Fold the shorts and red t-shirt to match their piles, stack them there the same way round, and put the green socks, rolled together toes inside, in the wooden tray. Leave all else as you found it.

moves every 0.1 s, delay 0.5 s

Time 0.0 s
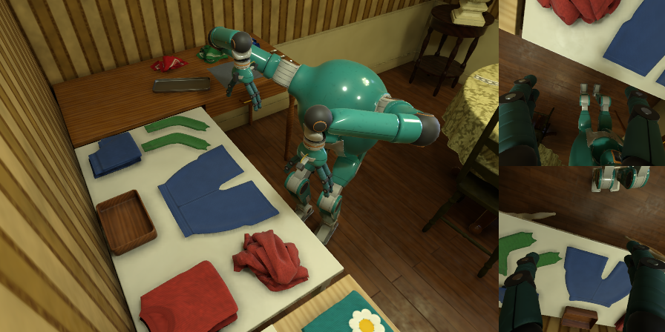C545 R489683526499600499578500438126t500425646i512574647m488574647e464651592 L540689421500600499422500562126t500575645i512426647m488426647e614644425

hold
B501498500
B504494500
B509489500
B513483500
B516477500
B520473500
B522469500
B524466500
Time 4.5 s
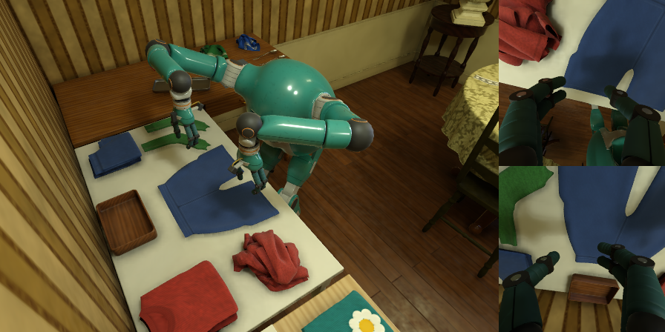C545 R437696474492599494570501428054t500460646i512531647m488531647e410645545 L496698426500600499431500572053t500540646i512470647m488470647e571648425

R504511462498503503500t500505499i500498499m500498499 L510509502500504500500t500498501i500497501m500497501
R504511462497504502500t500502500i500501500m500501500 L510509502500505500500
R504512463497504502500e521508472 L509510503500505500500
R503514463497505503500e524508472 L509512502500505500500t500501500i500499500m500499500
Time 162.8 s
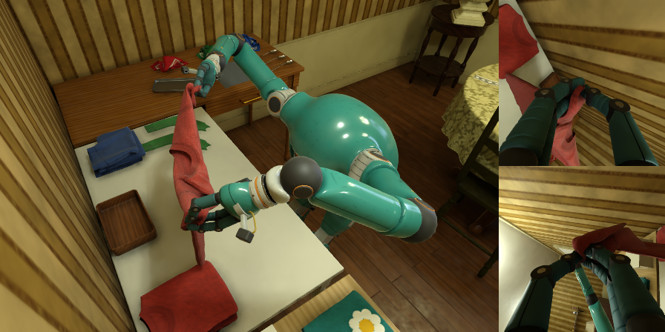C545 R459622451485480403467593486000t500493646i512505647m488505648e481652579 L467634346415552501448415490000t500503645i512496647m488495648e580644350

R500500500505506533500
R499500500505506533500
R499500500504506533500
R500500500504506534500
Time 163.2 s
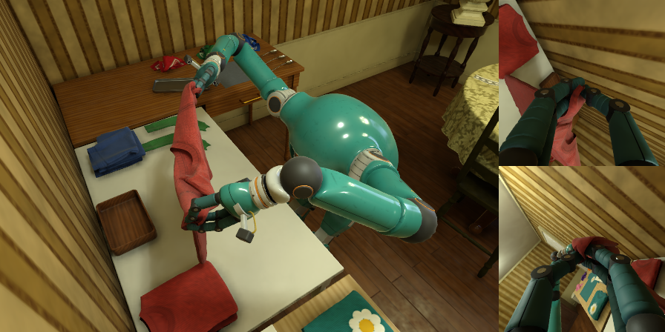C545 R459622451485479403425566498000t500493646i512505647m488505648e482651579 L467634346415552501448415490000t500503645i512496647m488495648e580644350

R500500500505507534500
R500500500505507534500
R500500500504506531500
R500500500503503519500
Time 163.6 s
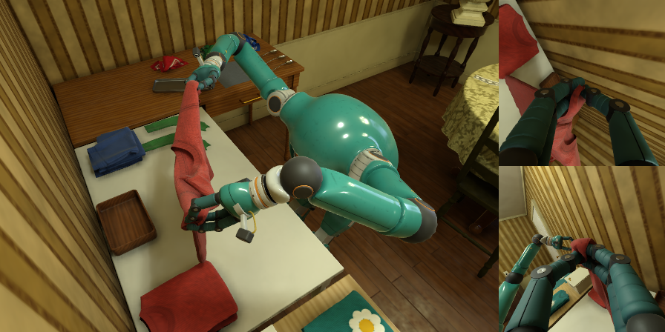C545 R459622451485480403403522510000t500493646i512505647m488505648e482651579 L467634346415552501448415490000t500503645i512496647m488495648e580644350

R500500500
hold
hold
hold
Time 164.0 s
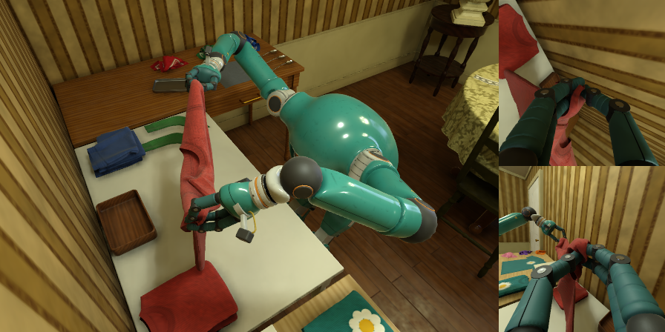C545 R459622451485479403406472520000t500494646i512505647m488505648e483650579 L467634346415552501448415490000t500503645i512496647m488495648e580644350

hold
hold
hold
hold
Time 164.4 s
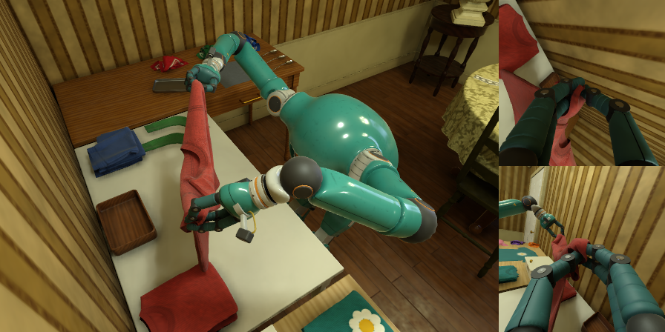C545 R459622451486480403408466521000t500494646i512505647m488505648e483650579 L467634346415552501448415490000t500503645i512496647m488495648e580644350

hold
hold
hold
hold
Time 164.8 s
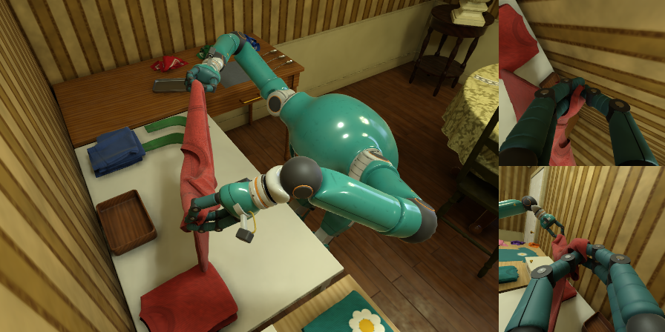C545 R459622451486480403408466521000t500494646i512505647m488505647e483650579 L467634346415552501448415490000t500503645i512496647m488495648e580644350

hold
hold
hold
hold
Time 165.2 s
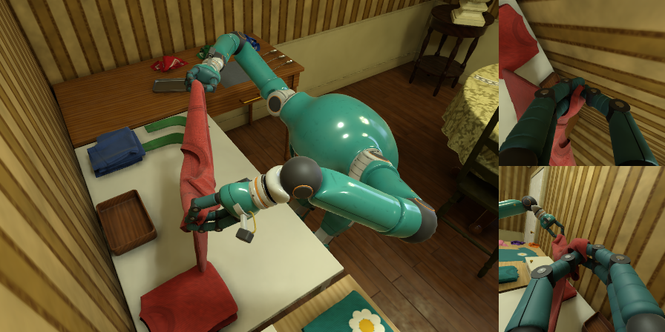C545 R459622451486480403408467521000t500493646i512505647m488505647e483650579 L467634346415552501448415490000t500503645i512496647m488495648e580644350

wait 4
R496500502502502503500 L501500503500499500500
R493501503504504506500 L503499506499497500500
R491501504507506509500 L504499508499496501500
R488502505509506511500 L505500510499496501500e505503498
R487502506509507511500 L505500510498495500500e503503498
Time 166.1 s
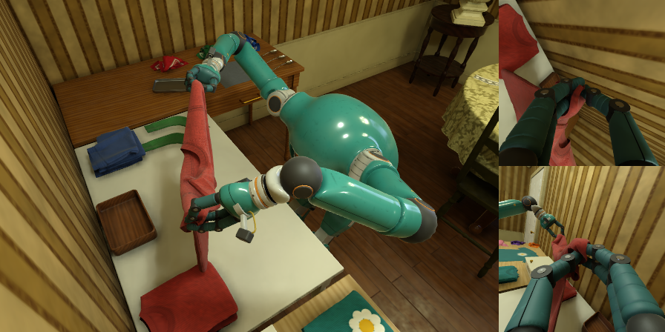C545 R459622451486480403408467521000t500493646i512505647m488505647e483650579 L467634346415552501448415490000t500503645i512496647m488495648e580644350

R486503506509507511500 L504500510498495500500e503501499
R488502506509507511500 L505499511499495501500e502500500
R488502506509507511500 L505499511499495501500e502501500
R488502506510507511500 L504499511498496500500
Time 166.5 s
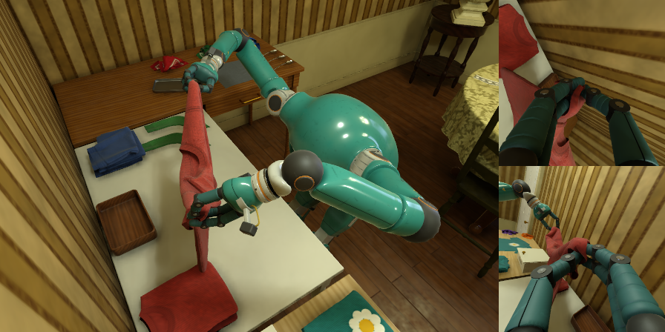C545 R455623453480487403415453523000t500493646i512505647m488505647e487647580 L469634349414551497449415489000t500503645i512496647m488495648e582644350

R488502506510507511500 L504499511498496500500
R488503507509507511500 L504500511499495500500e498500500
R488503507509507511500 L504500511499495500500e496501499
R489502507509507511500 L503500511498495500500e495500500
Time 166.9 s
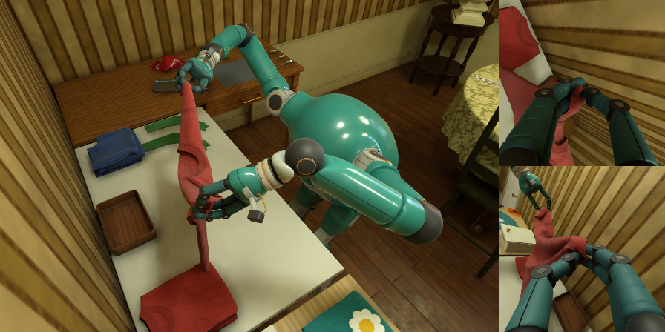C545 R449624455471496404426437525000t500494646i512505647m488505647e492641579 L471634353414550489451414487000t500503645i512496647m488495648e584644349

R489502507509507511500 L503499511498495500500e496499501
R489503507509507511500 L503499511499495500500
R488503508510507511500 L503499511499495501500
R488502509511507508500 L503500512498495501500
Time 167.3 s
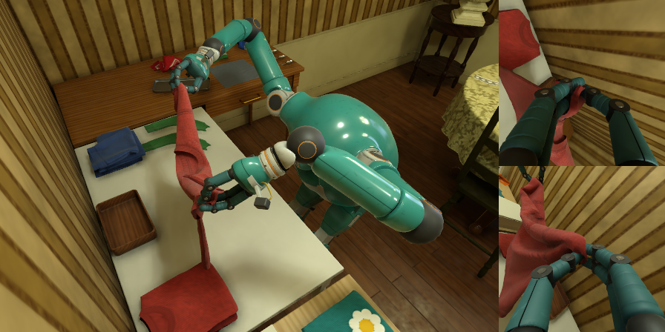C545 R444625458461504408440423522000t500494645i512505647m488505647e499635578 L472633358415550482452413485000t500503645i512496647m488495648e583644349

R486503510512508505500 L504499514498495501500e491500501
R485503511513509503500e507491492 L504499516499495501500
R485504511513509502500e502494493 L503500515499494501500
R485503512513509502500e500494493 L503499516499494501500
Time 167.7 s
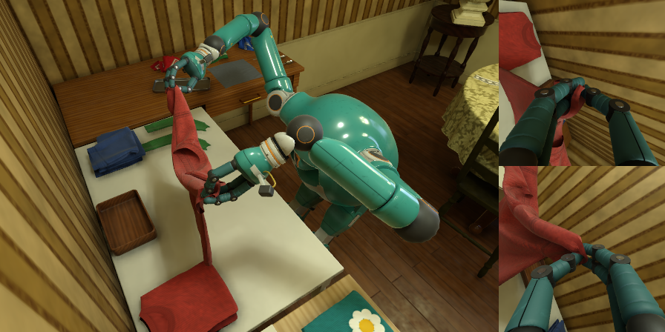C545 R439627461451510414456411515000t500494645i512505647m488505648e506629575 L474633362416548474454413483000t500503645i512496647m488495648e581643350

R485503513513509502500e500494492 L503499517499494501500e488495504
R485503513514509502500e498494492 L503499517499494501500e485498504
R485504512514509501500e496496491 L502499516499495501500e485497505
R485503513513509502500e495496491 L502499516499495501500
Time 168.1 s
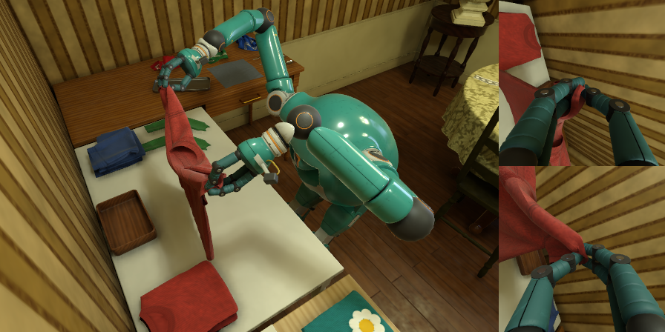C545 R432628466440522423462407503000t500494645i512505647m488505648e509625572 L475632369418546467457411482000t500503645i512496647m488495648e578642351

R487503513513509502500e495496492 L502499516499494501500
R490502511510507502500e496497493 L502499513499495501500
R492502508507505501500e497498495 L501500509499497501500
R496501504504503500500e498499497 L500500504
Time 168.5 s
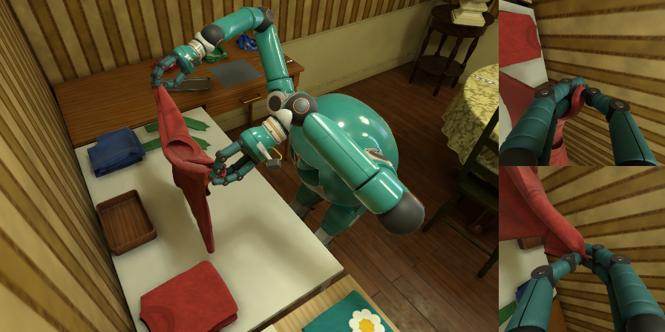C545 R426630472430535438464407489000t500494645i512505647m488505648e508623568 L477632376420544460461410480000t500503645i512496647m488495648e572640353

Re499499499
hold
hold
R500500500
